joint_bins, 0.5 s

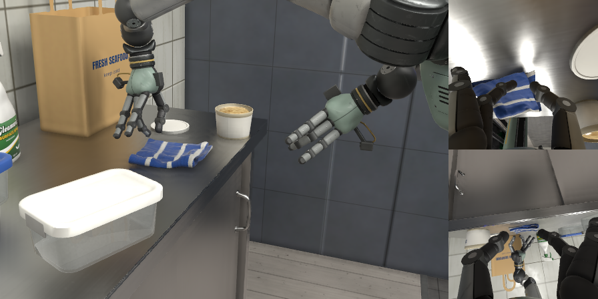R joints 58 0 -81 120 -62 -61 30, 330 261 72, 38 68 -63, -83 54 9, 50, tips 0 -34 145, 23 103 129, 0 33 147, -23 103 129. L joints 111 22 144 54 54 59 -41, 568 533 44, -18 -11 -98, 61 -79 -3, 21, tips 0 20 145, 23 -95 135, 0 -19 147, -23 -102 129. Torso joints 734. Camera -587 735 423, 89 -30 -35, -31 -95 3

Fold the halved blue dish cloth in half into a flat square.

128 128 128 128 128 128 128 101 128 128 128 128 128 128 128 128 128 128 128 128 118 128 133 123 119 126 136 43 128 128 128 128 128 128 128 128 128 128 128 128 128
